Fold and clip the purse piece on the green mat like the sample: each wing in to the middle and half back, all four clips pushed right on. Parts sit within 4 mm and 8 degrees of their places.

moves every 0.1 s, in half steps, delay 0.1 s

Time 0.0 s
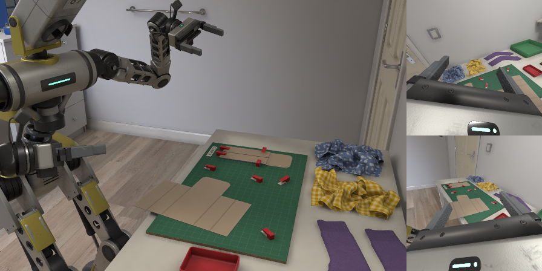C522 R438590447581513557557464426110e353635445 L505552563581518445443538427110e452598638

hold
B503500494
B509500480
B517499462
L502502495 B524499447
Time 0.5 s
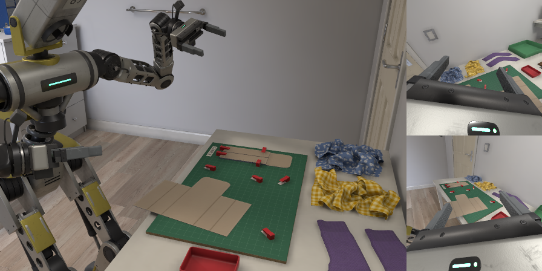C522 R437590444584513554554464424110e352635445 L507552557579518442440538430110e455598635

R498502496 B528499440
L501500497 B527499441
B523499450
B516499465
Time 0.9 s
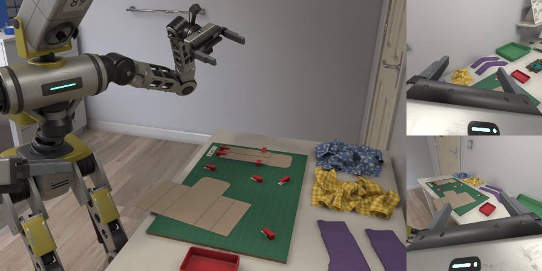C522 R428590427591513539540464416110e345635443 L517553526568519429429538441110e478598613

R501498502 B507499483
R502498504 L498498505
hold
hold
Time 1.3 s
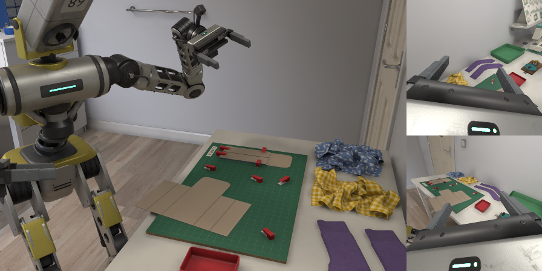C522 R425590423593513534537464414110e342635442 L518552518565518426426538444110e486598603

L502502499
hold
hold
R507520525524506509488 L503540492513512514500
R514538548546514522476 L503582486526524526500
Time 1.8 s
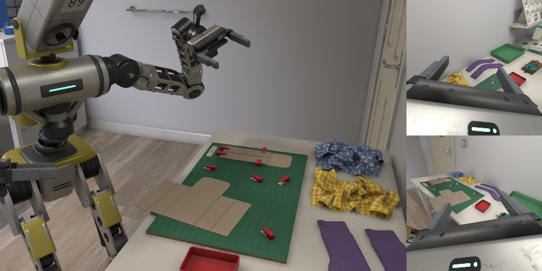C522 R425590423593513534537464414110e342635442 L519552518565518426426538444110e486598604

R518548562557516526500 L487608486533528532500
R516546563557516526489e484524555 L468618486535528531500
R516548563559516525500e489524557 L461622486540530527500
R517548560559516525488e491522556 L465624489543530525500
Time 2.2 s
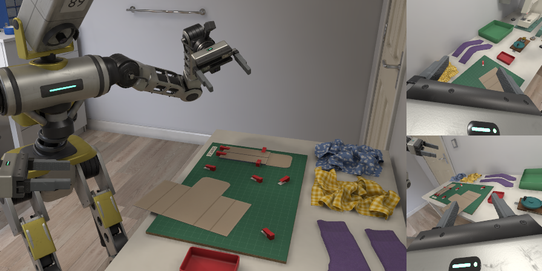C522 R429600436594517529528510404075e337641455 L515576514541550424409529471110e483602605

R518552558559516525500e494518557 L469624489546532522500
R521552554557516526488e500516556 L472622490548532521500
R526556550559516525500e507514558 L475622491548532516500
R527558547559516525488e513514560 L477620492550532511500
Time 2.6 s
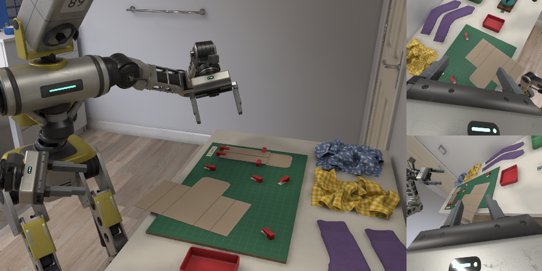C522 R432610447594522527513548413051e337644465 L509600512517576437402520498110e485596606

R525556548554514525500e513512560 L481612495549530507500
R521550550551514522500 L485602500545526504500e546338454
R514536538535510515500e496502530 L489572500531520502500e535378444
R507516517517504508500e472494480 L492534497513510501500e517448464
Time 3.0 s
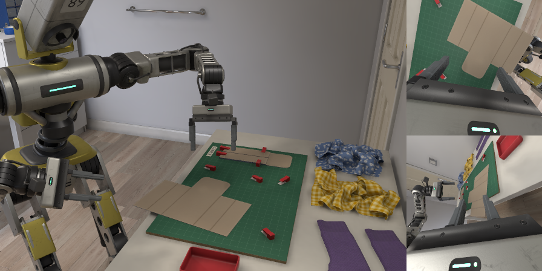C522 R438621457592528526494579439039e339647478 L505624511500594466404509525110e493569601

Re459486446
Re456480438
Re456478438
Re459474439
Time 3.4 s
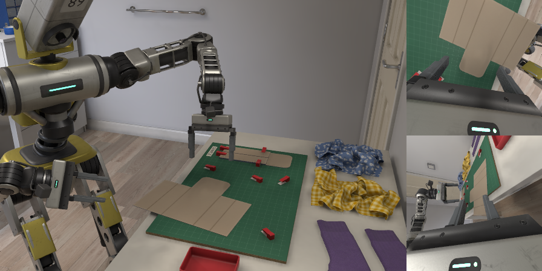C522 R439623459592529527489583446039e332644470 L504628511499596472405507530110e495562597

Re463470440
Re467468442
R503508512510502502489e479480466 L497520499508506499500
R509526535529508512500e500508515 L493560499527516497500
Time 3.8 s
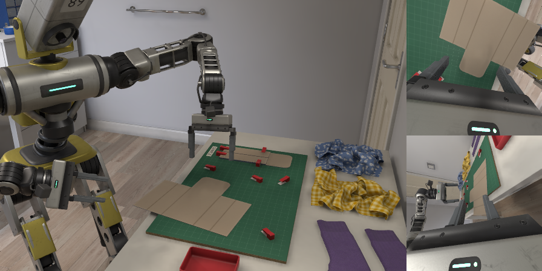C522 R439623459592529527490583445039e324638457 L504628511499596471405507530110e495562597

R513542555548514521500 L490590498540524496500
R512544569556516524500 L491590499537524495500
R508540575558516523500 L494570501524518496500
R502534575558516523500 L498536501512508497500
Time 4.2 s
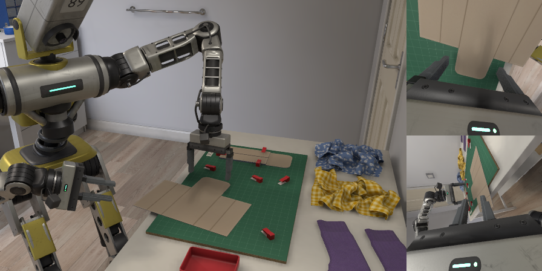C522 R441632472590532529473594479028e327643472 L502646511499600497411500545110e503550570

R503534568556514524500
R513540555548512521500
R520542537538510517500
R514526518519506509500
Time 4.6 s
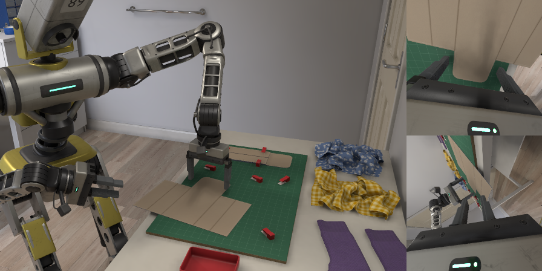C522 R442638484588535532459590515028e329645485 L502648511500600500412500547110e503550568

hold
R500500500500500500500
hold
L500504500
L501518502
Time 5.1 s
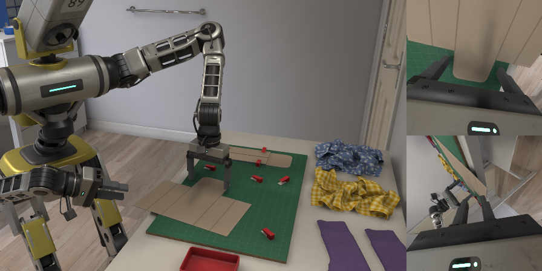C522 R444642486588535533456587524028e331645489 L502648511500600500412500547110e503550568

L501528502500502500500
L500528500
L500520500
hold
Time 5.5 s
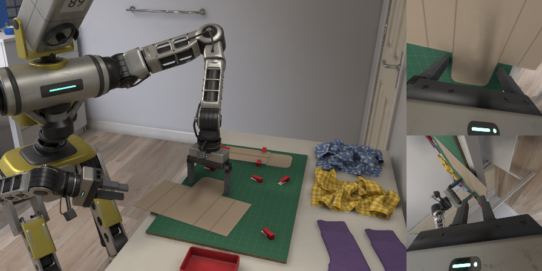C522 R444642486587535533456587524028e331645489 L502654511500600500412500548110e504552566

hold
hold
hold
L500504500500500500487
hold
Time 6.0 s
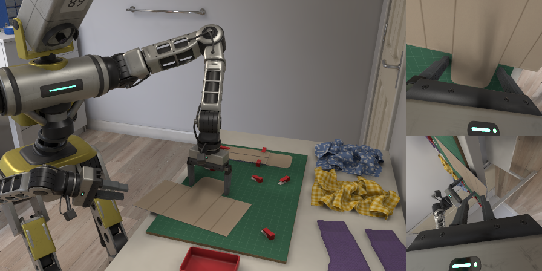C522 R444642486588535533456587524028e331645489 L502654511500600500412500548110e504552566

hold
L501504502500500500496
L501496502
L499474503
R500500500 L498452501
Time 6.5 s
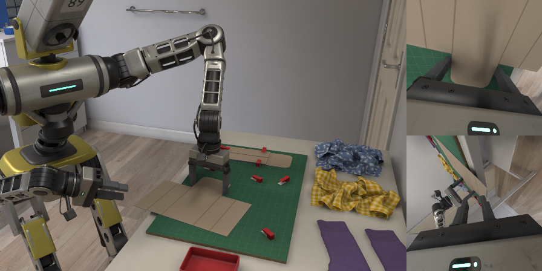C522 R444642486587535533456587524028e331645489 L502654511500600500412500548100e504552566

L499440498e489484531
L499446498
L500468500
hold
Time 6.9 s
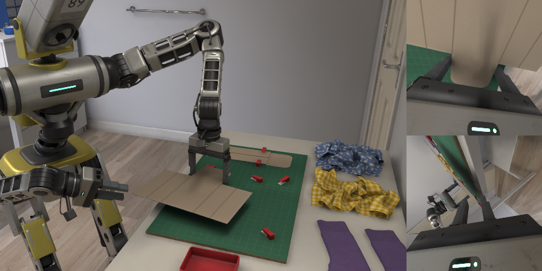C522 R444642486587535533456587524028e331645489 L502643511500600500412500548100e502548572

hold
hold
Re499498492
Re493498475
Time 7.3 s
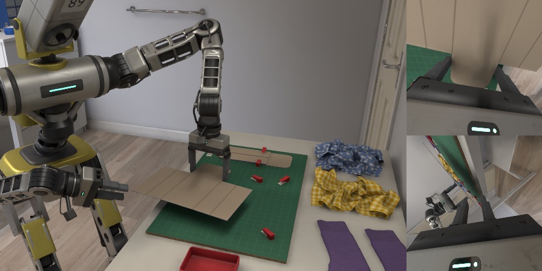C522 R444642486588535533456587524028e331645489 L502641511500600500412500548100e502548572

Re490498461
R504500500e493498459
R530500509e526506480
R558500519e559514490
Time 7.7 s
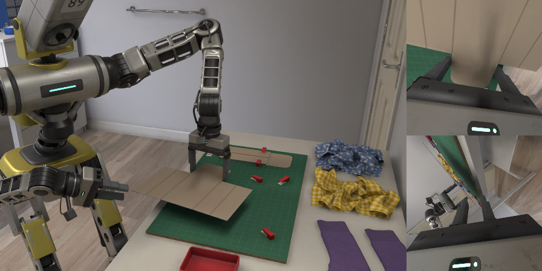C522 R445642486587535533456587524028e331645481 L502641511500600500412500548100e502548572

R554498518e554512488
R530498509e529504486 L499502498
R512502502e512502497 L499520498
R506504499e508502508 L500540500
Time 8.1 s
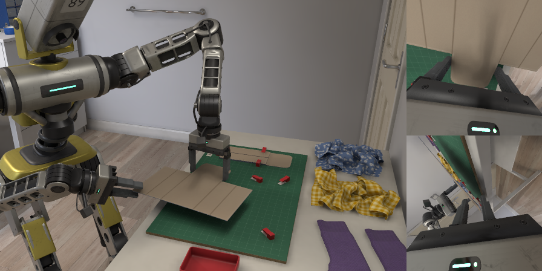C522 R454642489587535533456587524028e339647479 L502642511500600500412500548100e502548572

R504504498e504502509 L501550502
R502502499e503500503 L500546500
R501502497e503500501 L500536500
R502502499500498500472e502500499 L500524500
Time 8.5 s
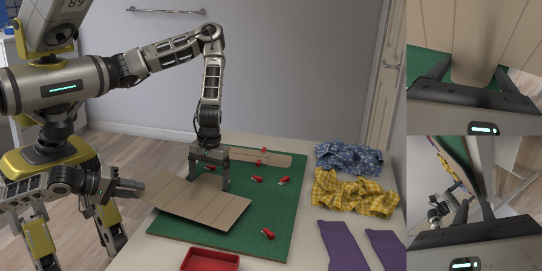C522 R455642489587535533456587524028e340647481 L502652511500600500412500548100e504552567

L501512502
R502500499500500500500
hold
hold
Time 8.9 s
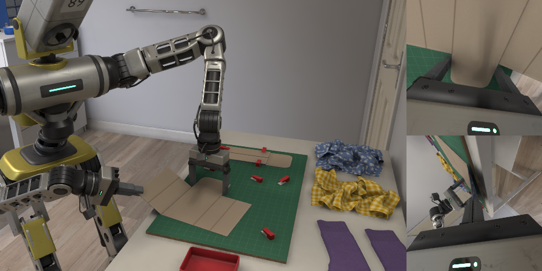C522 R455642489587535534456587524000e340647481 L502654511500600500412500548100e504552566

R508488494
R518474490
R528470484
R532476482
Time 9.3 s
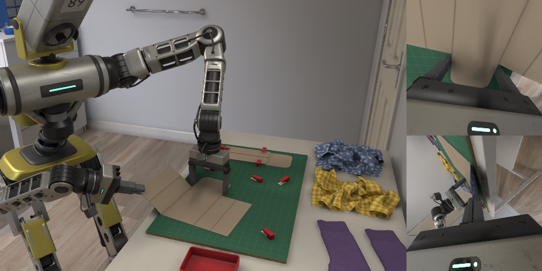C522 R458639488587535534456587524000e345648479 L502654511500600500412500548100e504552566

R535484481
R537492480
R537500480
R535508481
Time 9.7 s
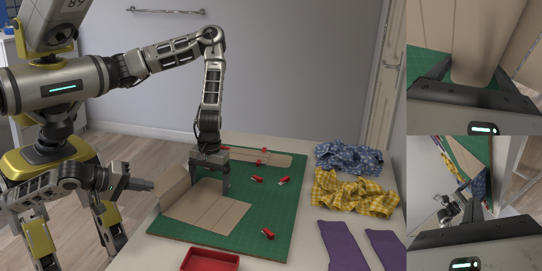C522 R465636484587535534456587524000e352648477 L502654511500600500412500547100e504552566

R533516481
R532522482 L500502500500500500511
R528528484
R522532486 L500498500
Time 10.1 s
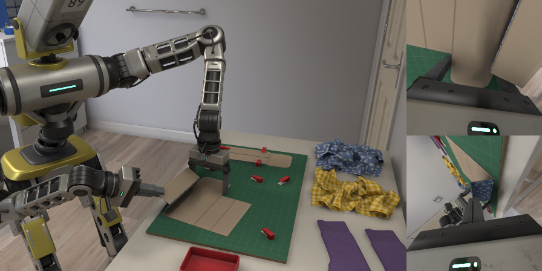C522 R472639480587535534456587524000e358647474 L502654511500600500412500548105e504552566

R516538491 L499476498
R510538493 L497448497498500501460
R505526496 L479436476485500506460
L456444454471500514460
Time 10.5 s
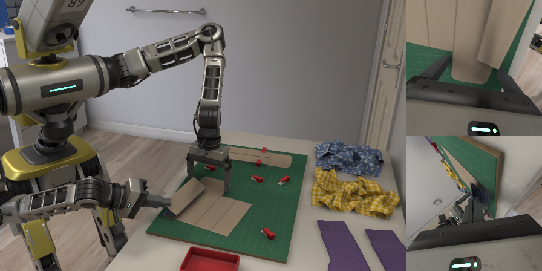C522 R476646478587535534456587524000e360647473 L502649511500600499412500548098e503550569

R500502500 L445472443465500519463
L446500445465500519500
L465510463478500514500
L486506487
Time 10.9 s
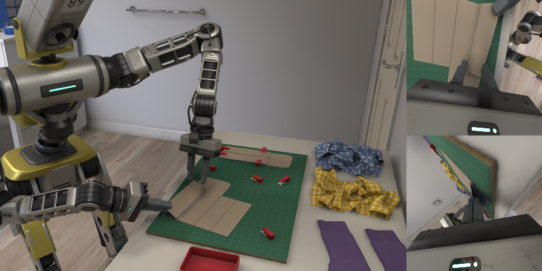C522 R476648478587535534456587524000e359647473 L492642500488597477412500547034e503552575

L499502498498500501500
hold
L500502500
L500512500
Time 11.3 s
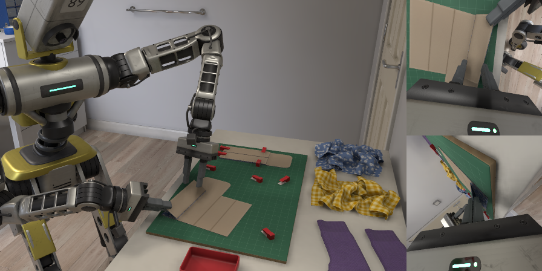C522 R476648478587535534456587524000e359647473 L490643498486595473412500547034e503553575

R500500500500500500513 L502522499498500501500e502496484
L504518498e502492484
L502506499
hold
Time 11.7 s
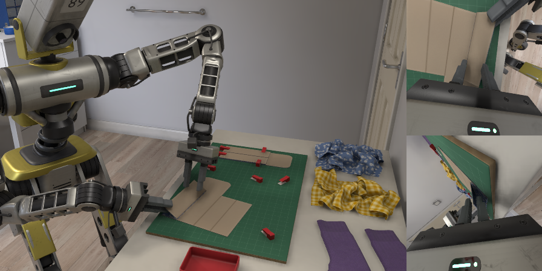C522 R476647478587535534456587524013e359647473 L490646498485595472412500547034e503552572

R497500499
R484494494
R468486487 L500502500
R459478485 L494514502
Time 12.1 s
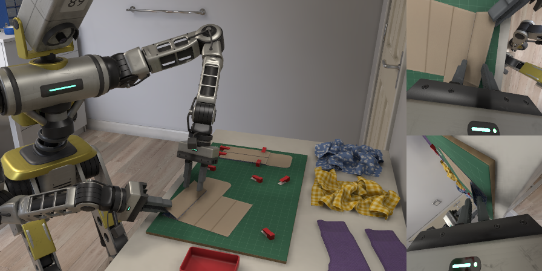C522 R475647478587535534456587524013e358647473 L490646498485595472412500547034e503552572

R459474485 L491530504
R474482489 L493532505498500496500
R489492496 L499522503497500493500e500492480
L500518500495500489500
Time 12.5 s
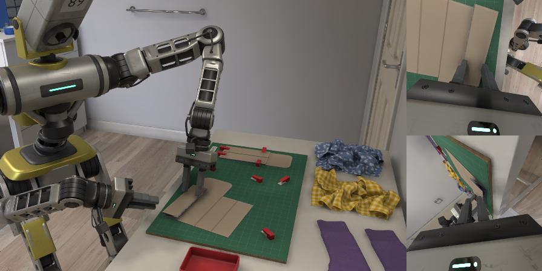C522 R467643475587535534456587524013e352647471 L489651499486595472412501547034e504553570

L500520500493500490500
L500530500495500493500
L500542500
L500544500
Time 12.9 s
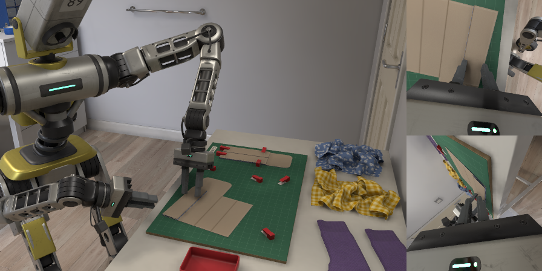C522 R466642475587535534456587524013e352647471 L489652499492594468412509548033e504551568

hold
L504504498500500500500
hold
hold
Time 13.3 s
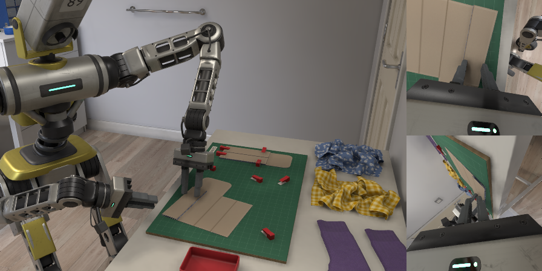C522 R467643474587535534456586524013e352647471 L489652499492595469413508548034e504551568

hold
R503500501
L503502501
hold
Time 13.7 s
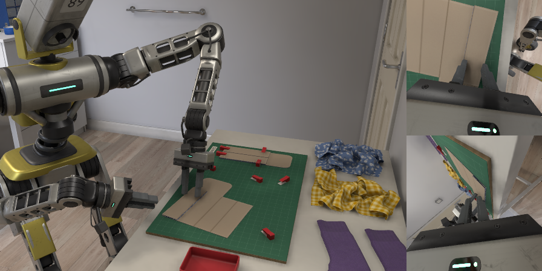C522 R467642475587535534456587524013e352647471 L489652498492595468413509548033e504551568

L503502503500500500503
R499500498 L503504501
L502510499502500499500
L504520498
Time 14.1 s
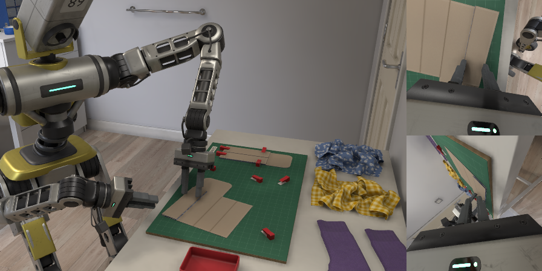C522 R467642475587535534456587524013e352647471 L489651498492594468413509548036e504551568

L502528499
L503530501
L503530501500500500500
hold
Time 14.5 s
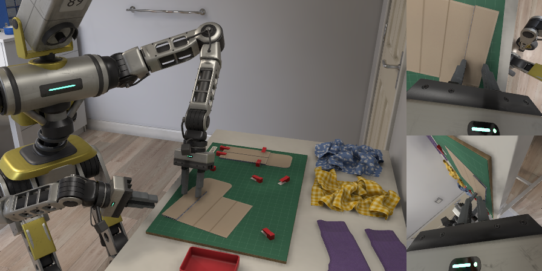C522 R466642475587535534456587524013e352647471 L489652498492595469413508549036e504551567

hold
hold
L504530500503500501500
L505530502507498510500
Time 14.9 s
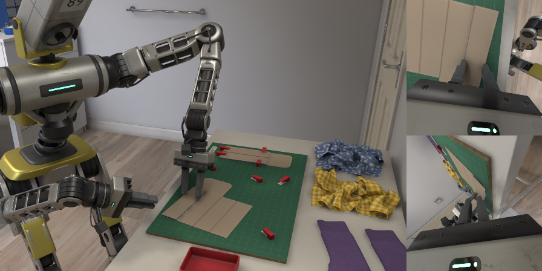C522 R466642475587535534456587524013e352647471 L489652498491595469413508549036e504551567

L507530501512498519500
L507526501514498522500
L504522500514498522500e509524481
L504524500509500516500e507516482
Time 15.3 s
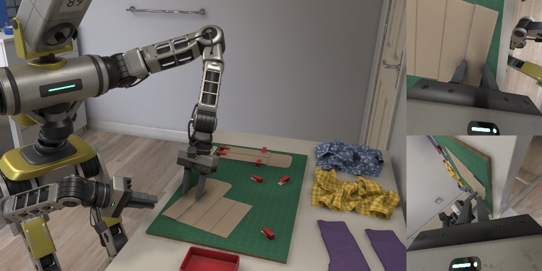C522 R466642475587535534456587524013e352647471 L489652498478595477413492549035e505554566

L503524501504500509500e504512485
R502504499
hold
R499498498497498499504 L503518503
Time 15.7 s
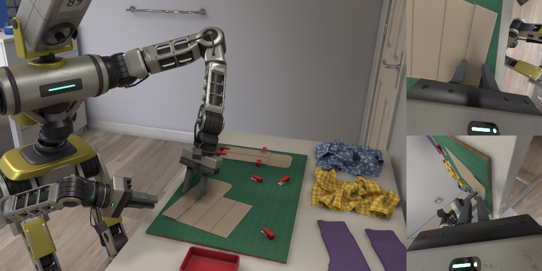C522 R466642475587535534456587524013e352647471 L489651498474594479414487549035e505554565

R489480496486486497500 L503492503e496482495
R479464492473474494507 L506462504504500500528e489464505
R465468489462464488500 L512438508508500492500e483452512
R456484488456458484505 L525444524513502484540e481450511
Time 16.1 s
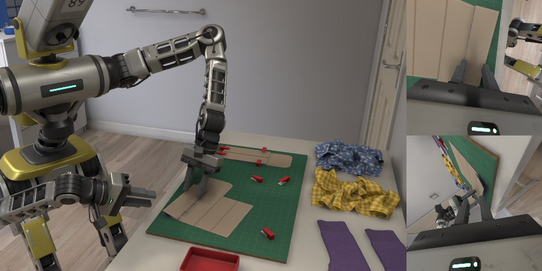C522 R464638474585536538457589511024e352646465 L490648498474594480414486548042e504550565

R452500486454454483500 L551478543519504474540e482454494
R458512488455456482500 L564512553525504467528e488466477
R475526498462460482500 L551534543522502471500
R493534505469468483500 L528540525515502480500e503500462
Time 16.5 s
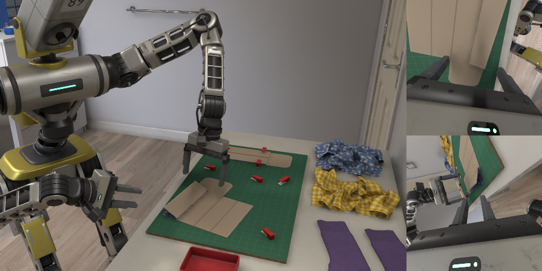C522 R455637471575541551471591469029e346640450 L499643506491599493413495549110e500541565

R501526506483482490500 L513528510507502491500
hold
hold
hold
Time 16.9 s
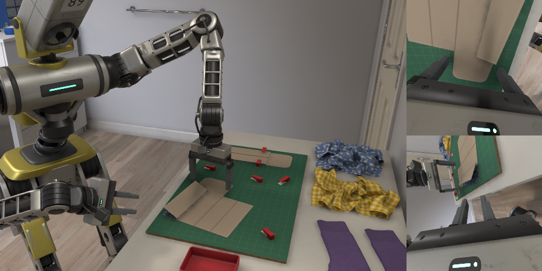C522 R454642472571543556485587453029e346639448 L503648510500600500413500550110e501541560

L501518502
L501532502
L503532501
L502522499
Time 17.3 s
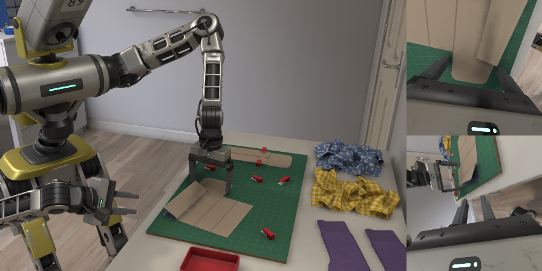C522 R454642472571543556484587453029e346639448 L503651510500600500413500550110e502543558

L500512500
L500504500499498498487
hold
L500504500500500500500
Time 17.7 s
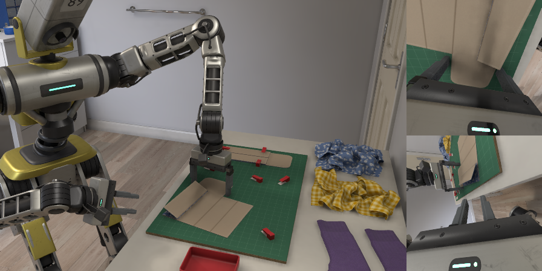C522 R454642472571543556484587453029e346639448 L504654510500600500413500549100e502544557

hold
L501500502500500500496
L501480502
L500456500
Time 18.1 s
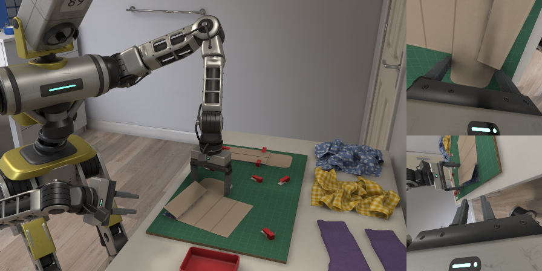C522 R454642472571543556484587453029e346639448 L504654510500600500413500549100e502544557

L497442499
L501444502500504500500
L510464513500518500500
L522486525500532500500
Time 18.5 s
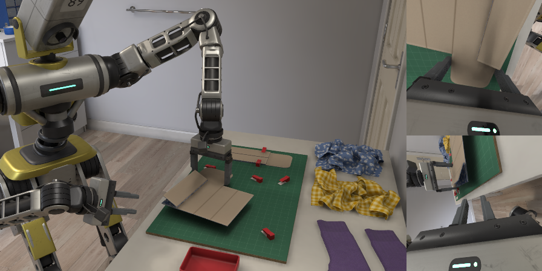C522 R454642472571543556484587453029e346639448 L504643510500600500413500550100e500539563

L529500527500544500500
L530502520500550500500
L528500510502556499500
L526500500502558499500
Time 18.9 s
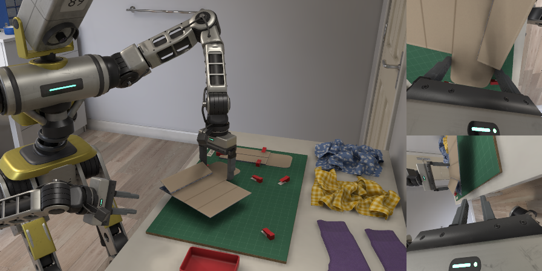C522 R454642472571543556484587453029e346639448 L509642515500600500432500573100e500542571

L522500486500560500500
L519500474500560500500
L514500466500560500500
L508500462500560500500
